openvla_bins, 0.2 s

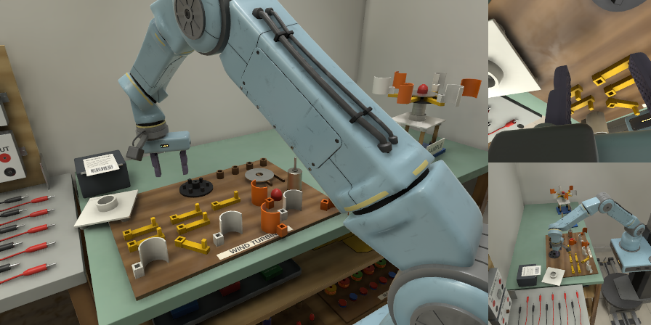R -195 20 741, 7 90 43, 100 -9 3, 51. Base. Camera 417, -3 -91 -42

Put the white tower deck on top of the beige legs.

85 140 117 128 124 126 192 128 128 128
